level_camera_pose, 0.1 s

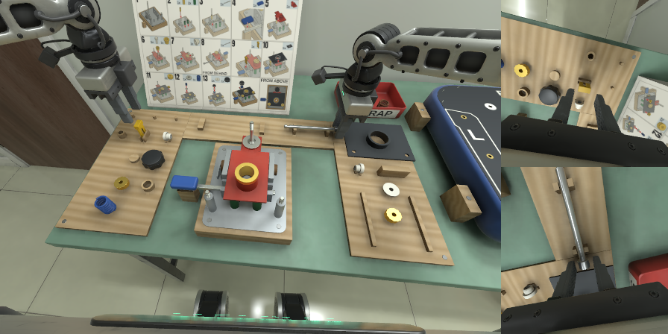R 228 410 408, 0 100 0, 9 0 100, 30. L -276 342 397, 0 100 0, 10 0 100, 36. Base. Head 2 55. Camera 432, 0 82 57, 100 0 0
R557602352500600500509500600030 L431586349500600500510500600036 B500500500 E500500

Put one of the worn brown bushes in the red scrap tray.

R557600352 E501500
